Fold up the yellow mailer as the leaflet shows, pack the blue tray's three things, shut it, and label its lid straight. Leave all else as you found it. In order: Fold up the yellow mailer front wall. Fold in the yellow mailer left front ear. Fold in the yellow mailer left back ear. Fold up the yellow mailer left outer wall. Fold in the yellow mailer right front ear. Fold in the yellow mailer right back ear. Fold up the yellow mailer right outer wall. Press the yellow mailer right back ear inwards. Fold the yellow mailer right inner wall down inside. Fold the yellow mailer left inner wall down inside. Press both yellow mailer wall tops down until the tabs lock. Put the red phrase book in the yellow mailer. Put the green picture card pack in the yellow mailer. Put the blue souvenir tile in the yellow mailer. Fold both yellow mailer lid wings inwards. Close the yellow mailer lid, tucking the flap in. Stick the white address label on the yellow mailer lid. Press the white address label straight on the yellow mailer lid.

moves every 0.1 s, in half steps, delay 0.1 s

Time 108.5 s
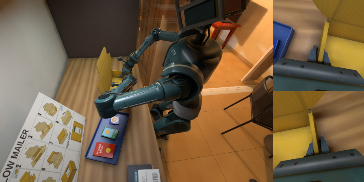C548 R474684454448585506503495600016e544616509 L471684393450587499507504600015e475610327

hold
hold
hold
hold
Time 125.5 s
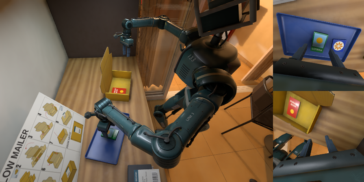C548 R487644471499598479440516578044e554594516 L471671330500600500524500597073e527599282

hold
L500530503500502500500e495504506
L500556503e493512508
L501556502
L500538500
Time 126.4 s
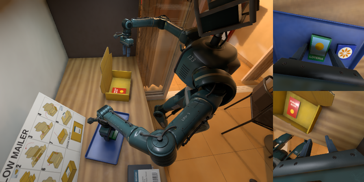C548 R487644471499598479440516578044e554594516 L472686330501600500525500597073e525603285

hold
L500500500500500500494
hold
L500500500500500500494
L500500500500500500494
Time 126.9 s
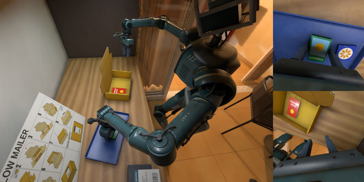C548 R487644471499598479440516578044e554594516 L471686330500600500525500597067e525603285

hold
L500500500500500500494
hold
L500500500500500500494
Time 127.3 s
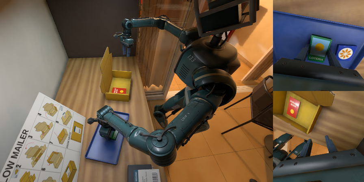C548 R487644471499598479440516578044e554594516 L471686330500600500525500597058e525603285

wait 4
L501454502
L502412506
L510404530500498500500
L518424559500494500500e487466510
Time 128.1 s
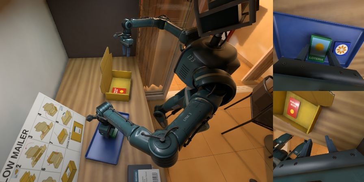C548 R486644471499598479440516578044e554594516 L472677331500600500525500597057e526600283

L524446579500494500500
L526462593500494500500
L526474600500494500500
L522478603500494500500
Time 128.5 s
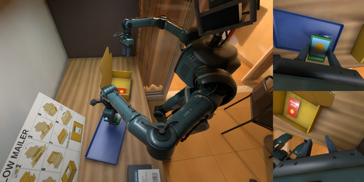C548 R487644471499598479440516578044e554594516 L476664347500600500521500598057e522595288

L510486604500494500500
L500494604500494500500e453492582
L496498605500492500500
L494498606500492500500
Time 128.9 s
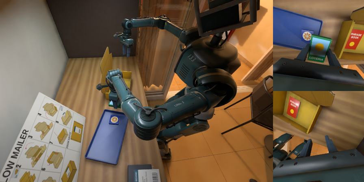C548 R487644471499598479440516578044e554594516 L479661370500600500516500599057e512594303

L495498608502494499500
L498500606503494500500
L498500606501494502500e482504597
L500500607501494502500e489500600
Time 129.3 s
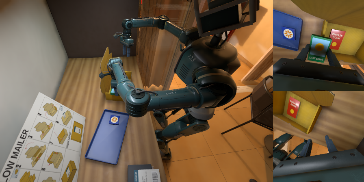C548 R486644471499598479440516578044e554594516 L478661393501600500510500599057e505595323

L500500607500494500500e497502604
L498500606500494500500e504506606
L498500608e515506611
L499506603
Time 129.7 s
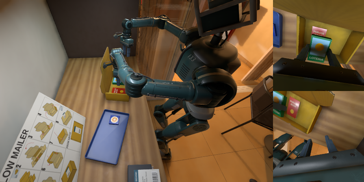C548 R486644471499598479440516578044e554594516 L478661417501600500506500600057e504596347

L499534583
L498566558
L497590530
L496598508501500502500
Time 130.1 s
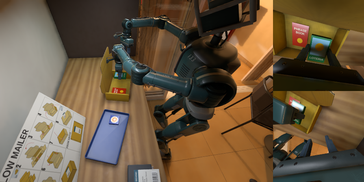C548 R487644471499598479440516578044e554594516 L478668435501600499505500600057e510602368

L496574498
L498542497
L499526498
L500522500500500500510
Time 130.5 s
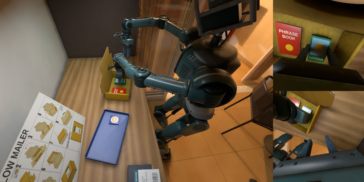C548 R486644471499598479440516578044e554594516 L478683436500600500505500600057e513611372

L500514500500500500509
hold
hold
hold
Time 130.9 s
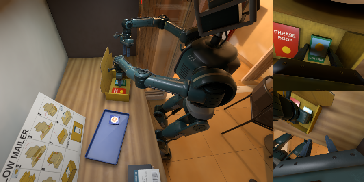C548 R487644471499598479440516578044e554594516 L478686436500600500505500600066e514613373

hold
L500456500e489468488
L500414500e480444480
L500398497
L501404492500500500509
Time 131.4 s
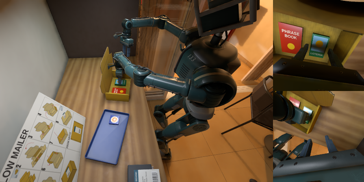C548 R486644471499598479440516578044e554594516 L477677436500600500505500600066e512607371

L499418466
L497442435
L496474414e473476406
L496498404e478488399
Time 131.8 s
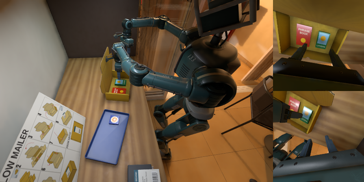C548 R487644471499598479440516578044e554594516 L477660429499600500505500600075e506597359

L498510400e487498398
L497512398e494502400
L495510399e500500403
Re500502500 L496510401e508498410
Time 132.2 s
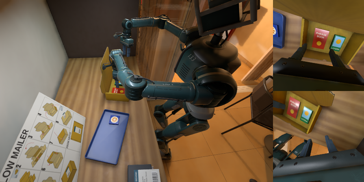C548 R487644471499598479440516578044e554594516 L477660407499600501505499600075e503595337

L496510401e513496413
L498510400
L496512401
L496518401
